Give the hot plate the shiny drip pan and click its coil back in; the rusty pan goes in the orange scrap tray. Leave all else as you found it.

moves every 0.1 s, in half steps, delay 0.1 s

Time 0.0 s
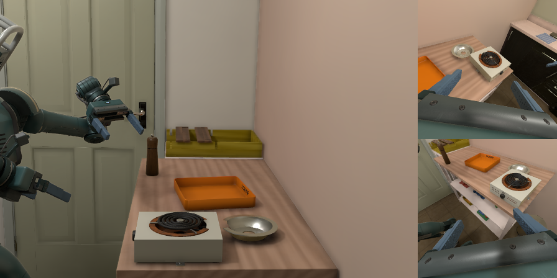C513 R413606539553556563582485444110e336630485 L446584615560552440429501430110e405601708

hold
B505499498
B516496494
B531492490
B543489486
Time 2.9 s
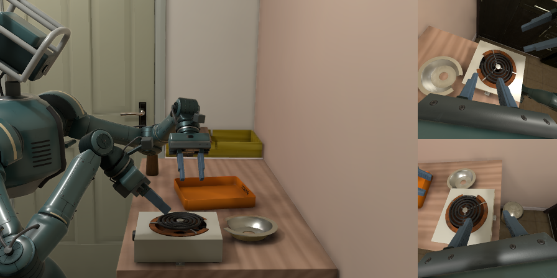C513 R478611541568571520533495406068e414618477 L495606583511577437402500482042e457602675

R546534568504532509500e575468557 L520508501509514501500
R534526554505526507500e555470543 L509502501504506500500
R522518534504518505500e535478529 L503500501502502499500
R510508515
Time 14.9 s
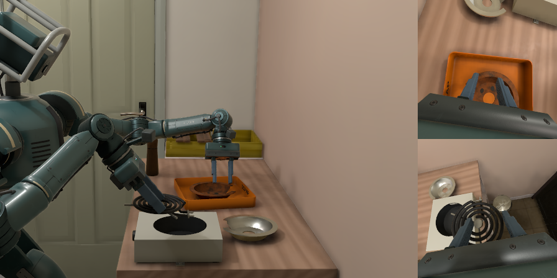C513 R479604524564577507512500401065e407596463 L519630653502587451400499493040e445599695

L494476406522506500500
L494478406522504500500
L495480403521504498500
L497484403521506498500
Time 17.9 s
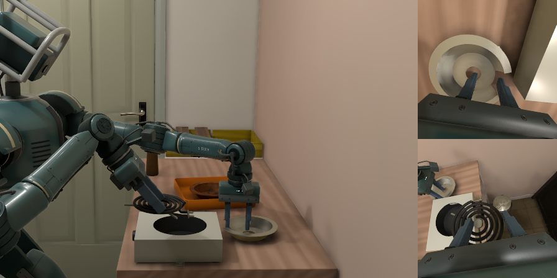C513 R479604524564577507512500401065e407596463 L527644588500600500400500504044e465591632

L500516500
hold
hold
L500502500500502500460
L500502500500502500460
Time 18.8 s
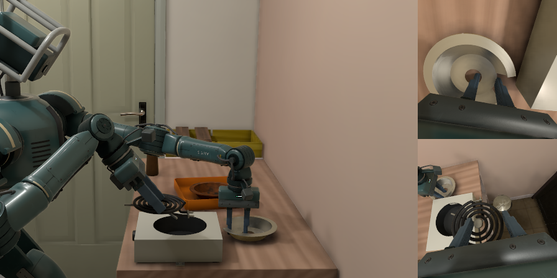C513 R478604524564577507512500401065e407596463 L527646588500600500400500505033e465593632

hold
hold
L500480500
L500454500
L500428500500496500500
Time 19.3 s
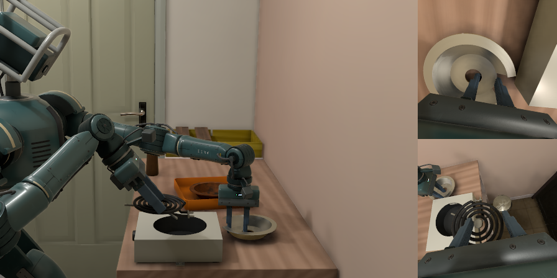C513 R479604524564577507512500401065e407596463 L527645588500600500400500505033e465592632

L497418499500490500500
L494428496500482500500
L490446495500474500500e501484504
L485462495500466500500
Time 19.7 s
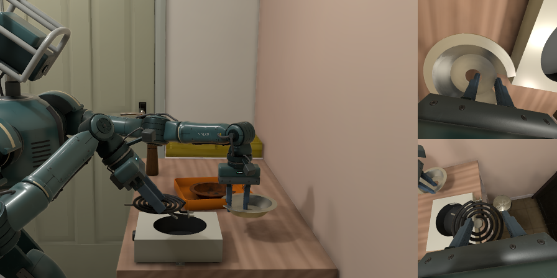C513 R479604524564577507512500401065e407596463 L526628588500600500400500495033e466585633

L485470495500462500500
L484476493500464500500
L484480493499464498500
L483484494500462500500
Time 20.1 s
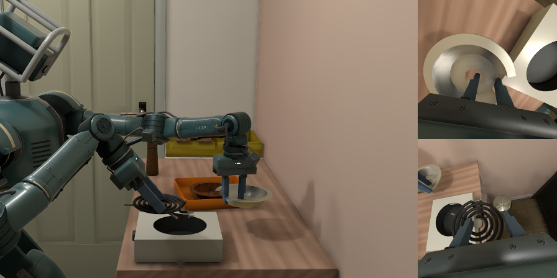C513 R479604524564577507512500401065e407596463 L523623587500600500404499471033e467584634

L483488496500462500500
L484490493500464500500
L484490493500464500500
L484490493500462500500
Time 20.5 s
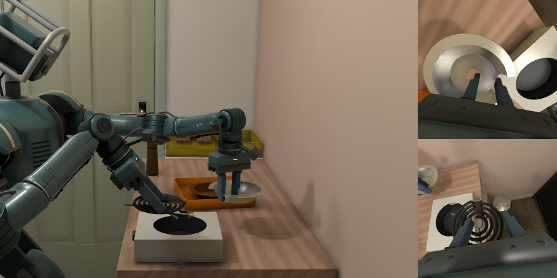C513 R479604524564577507512500401065e407596463 L519620585500600499416500445033e467584636

L485492495502462499500
L485494495502462499500
L486496492500464500500e500496506
L486496491500464500500e500492506
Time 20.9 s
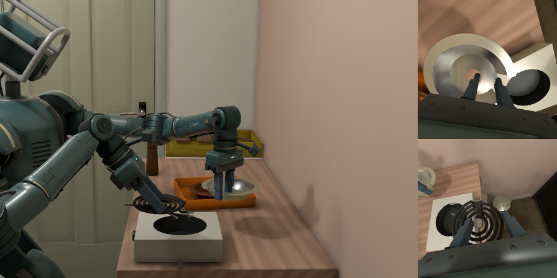C513 R479604524564577507512500401065e407596463 L516619584500600500438500421033e467585637

L486496492500462500500e502488506
L486496491500462500500e500490506
L487496490500464500500
L487500490502464499500e499492503
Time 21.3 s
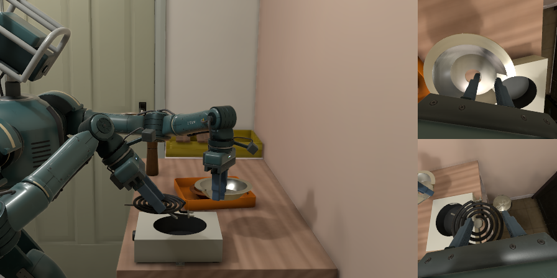C513 R479604524564577507512500401065e407596463 L513618582500600499460499408033e467583639

L486500491502462499500e500490504
L486500492500462500500
L490500491500466500500
L493500494500480500500
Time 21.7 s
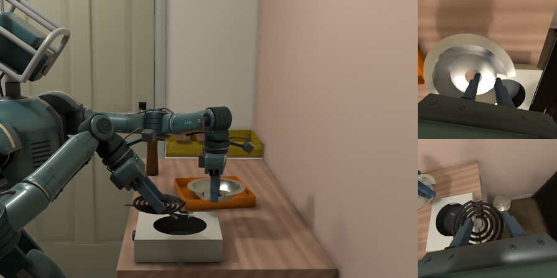C513 R479605524564577507512500401065e407597463 L510619580500600500487500401033e467582639

hold
hold
hold
L494500496502484499500
L490502491502466499500
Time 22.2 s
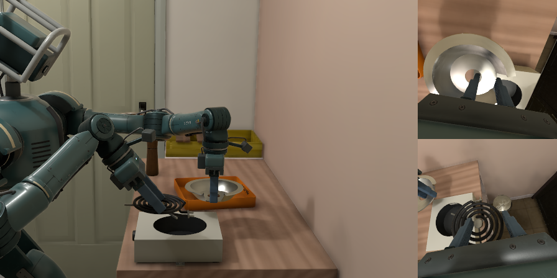C513 R479604524564577507512500401065e407596463 L509619579500600499496499400033e467582639

L487504490500462500500
L487504490500464500500
L487504490501464502500
L489504487501462502500e499492496
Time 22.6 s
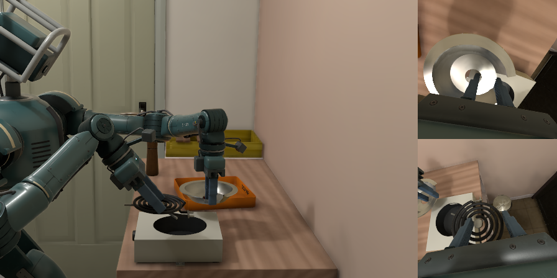C513 R479604524564577507512500401065e407596463 L507620577501600500523500403033e467584638

L489504487500462500500e500486500
L489504487502464499500e497494499
L487506490502464499500e499508492
L489504487500462500500e499508492
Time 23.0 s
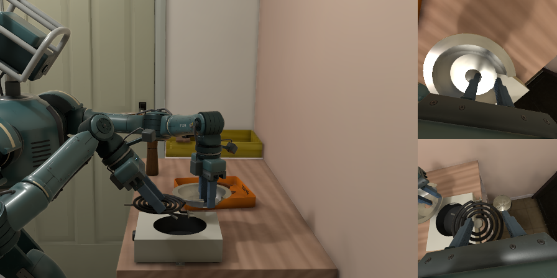C513 R478605524564577507512500401065e407596463 L505621574500600500550500413033e467582638

L489506489500462500500
L489506489501464502500
L487506488501464502500
L487506488500462500500
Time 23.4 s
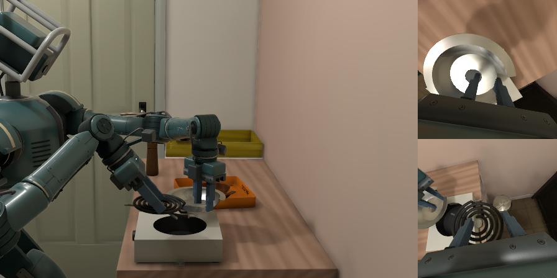C513 R479604524564577507512500401065e407596463 L502623572500600500572500431033e467584636

L489506487500462500500
L489506487500464500500
L489506489500464500500
L489506489500462500500
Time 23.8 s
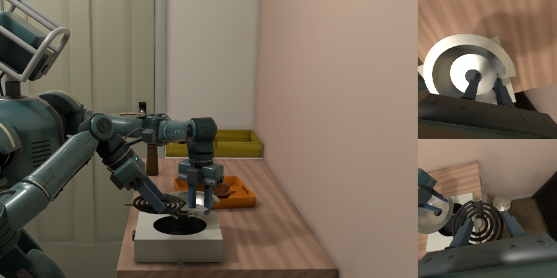C513 R479604524564577507512500401065e407596463 L500624569500600500587500451033e466586634

L489506489500462500500
L489506487501464502500
L489504487501464502500
L489504489500464500500
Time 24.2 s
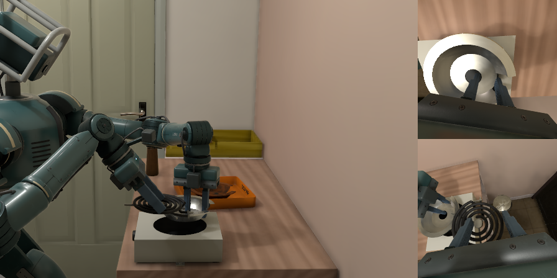C513 R479604524564577507512500401065e407596463 L498626566500600500598500481033e466587633

L490504491500472500500
L493504494500480500500
L497502497500488500500
hold
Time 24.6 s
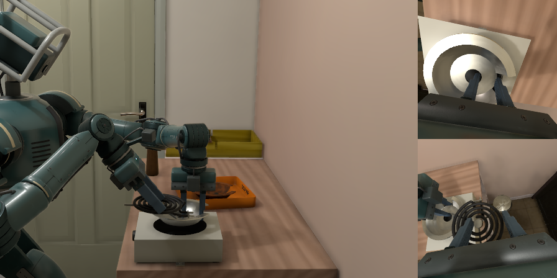C513 R479604524564577507512500401065e407596463 L496627564500600500600500503033e466588631

hold
L497518499
L497538499500498500500
L497542499
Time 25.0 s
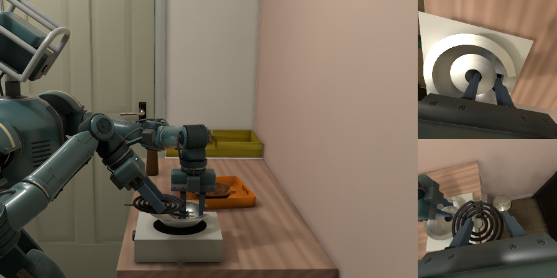C513 R479604524564577507512500401065e407596463 L495629564500600500600500505033e466589631

L498534501
L500524500
L500516500
L498508501
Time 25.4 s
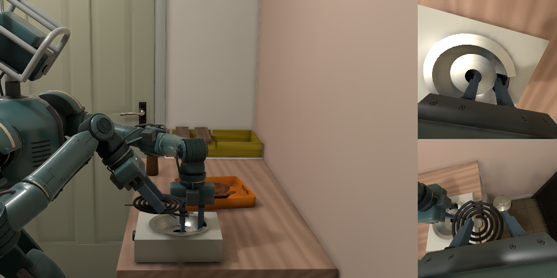C513 R479604524564577507512500401065e407596463 L495636564501600500600499506033e465593632

L498504501500500500510
L498502501500500500509
L498498501
hold
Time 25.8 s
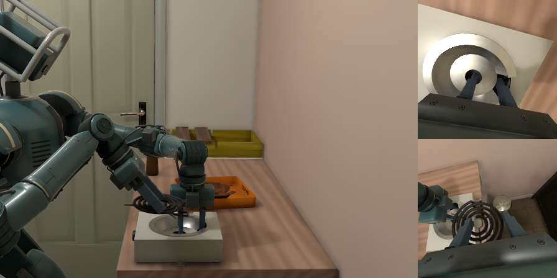C513 R479604524564577507512500401065e407596463 L495638564500600500600500506043e465594632

hold
hold
hold
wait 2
L500478500
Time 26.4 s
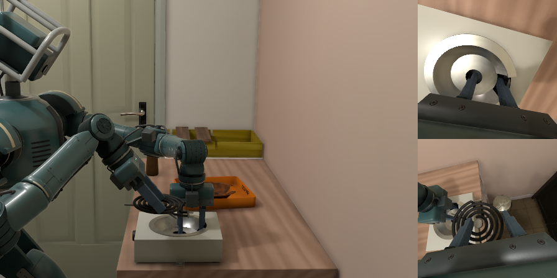C513 R479604524564577507512500401065e407596463 L495637564501600500600499506042e465594632

L501456502
L509444513
L522446530500500500540
L539458556501500502540
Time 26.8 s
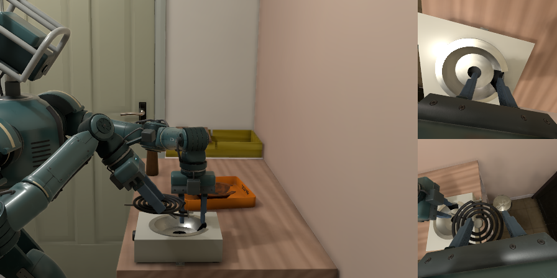C513 R478604524564577507512500401065e407596463 L496629565501600500600499506042e466590633

R500500504 L551470577501500502540
R505506524 L555482586500500500540
R507514547499502498500 L553488582500500500540
R511522568499504496500 L546492568502500499540
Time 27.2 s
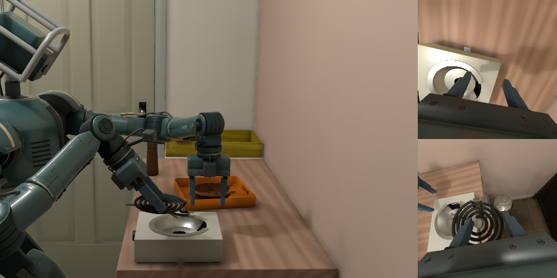C513 R479605527564577507511500401065e409597464 L507622582500600500600500506074e467585643

R513528585499504496500 L535494551
R516530592497504497500 L517498528
R516530592497504497500 L505500509500500500500
R513530583499502496500e556508562
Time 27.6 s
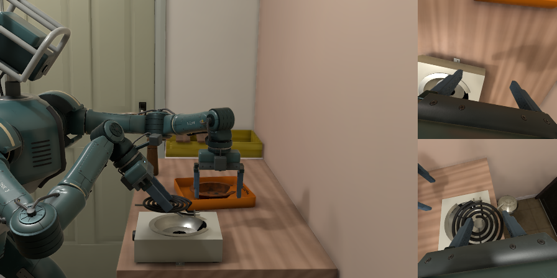C513 R482612546566575503508497400065e424602476 L513621592500600500600500506109e467584649

R509530567499502496500e541492544
R505526541e522492524
R503524518
R500514506
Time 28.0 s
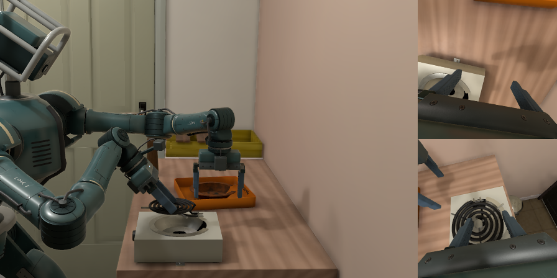C513 R483618558568574501506496400065e433602487 L513621592500600500600500506110e467584649

hold
hold
hold
R499516498
R499532498501500497500
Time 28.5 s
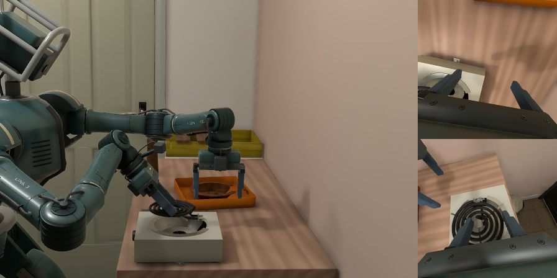C513 R483619559567574502507496400065e433603487 L513621591500600500600500506110e467584649

R497536499
R498528501499498498500
R498520501
R503512501
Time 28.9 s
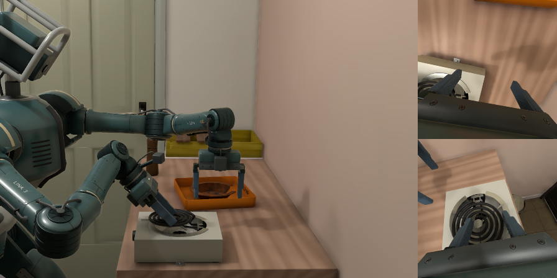C513 R483625559568573502507496400065e431606486 L513621591500600500600500506110e467584649

R511506500
R520502501
R526504501
R526506501
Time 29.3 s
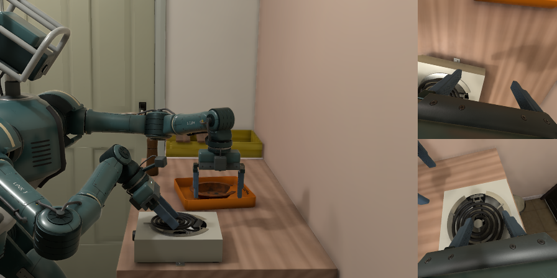C513 R485628559569573502507496400065e431607486 L513621591500600500600500506110e467584649

R526510501
R526516501
R532522500
R540526499
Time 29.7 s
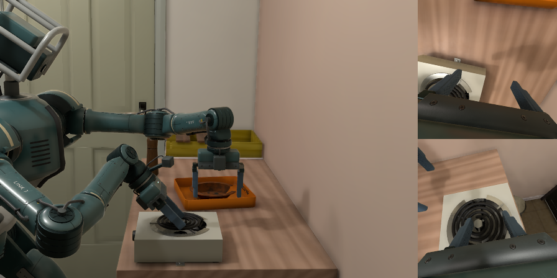C513 R489628559568573502507496400065e432607488 L512620591501600500600499506110e467584648

R539528500
hold
hold
hold
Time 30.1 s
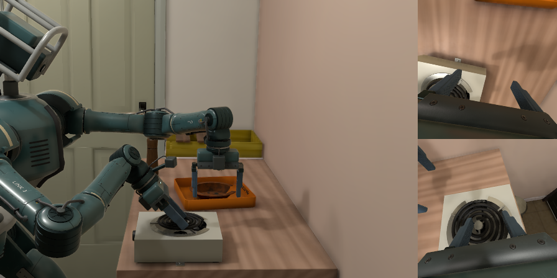C513 R490628559567574504510496401064e432607487 L512620591501600500600499506110e467584648

R521518498
R512512498
R501506497
R493502498
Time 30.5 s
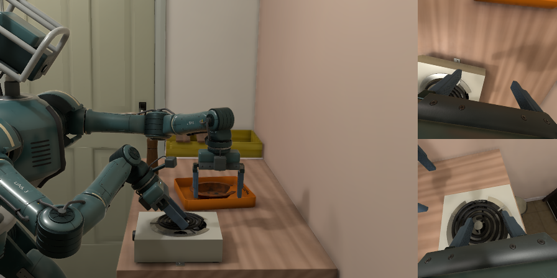C513 R490628560568573504510496401064e432607487 L513621592500600500600500506110e467584649

R493500498
R493500498
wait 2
R495502498501506502510
R499502498501506502505
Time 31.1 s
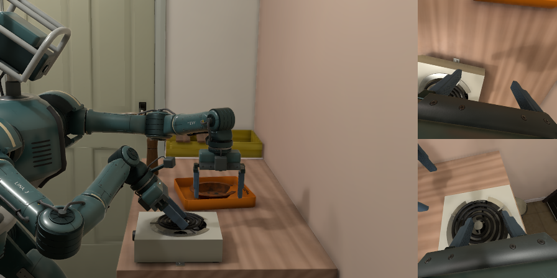C513 R490628559569572504510496401064e431607487 L513621592500600500600500506110e467584649

hold
R499498498
R499482496 L500500500
R496460501501504502540
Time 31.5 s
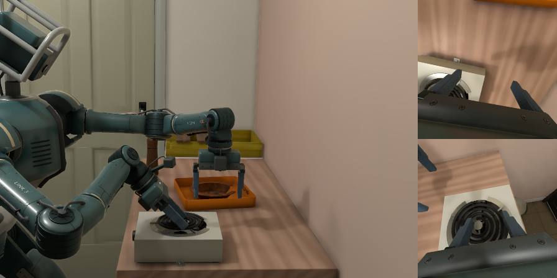C513 R490628559569573503509496400067e431607487 L513621591500600500600500506110e467584649

R487432501502502499540
R470406501504500494537
R444434489e501454480
R434454485e493446466
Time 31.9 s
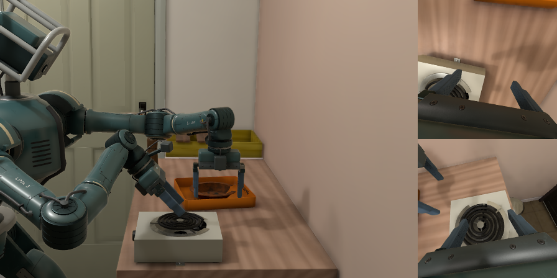C513 R487616558568573502507495400092e434602488 L512620592500600500600500506110e467584649

R437468486e491452471
R451480489e491462478
R474490493e494476485
R492498497501500502500
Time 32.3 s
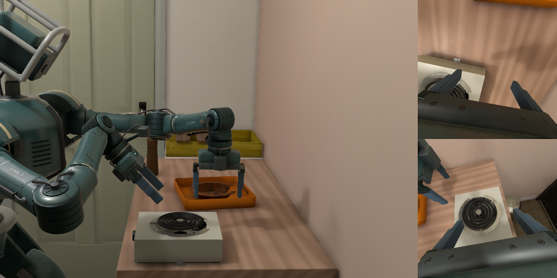C513 R475609556569573502507496400110e433591482 L513621591500600500600500506110e467584649

hold
hold
hold
hold
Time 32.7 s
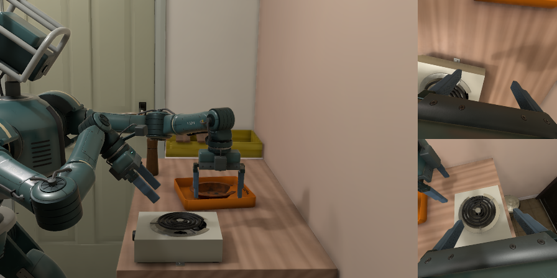C513 R473608555568573502507496400110e432590481 L513621591500600500600500506110e467584649

hold
hold
hold
hold
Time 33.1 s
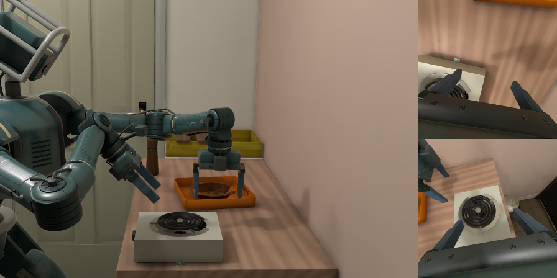C513 R473608555568573502507496400110e432590481 L513621591500600500600500506110e467584649

hold
hold
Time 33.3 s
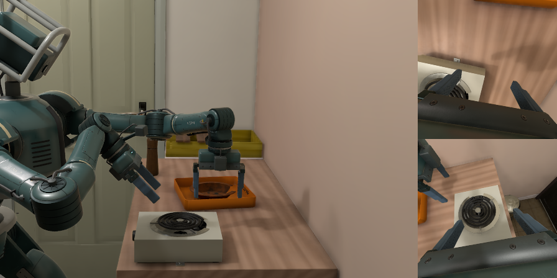C513 R473608555568573502507496400110e432590481 L513621591500600500600500506110e467584649

hold
hold
hold
hold
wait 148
done
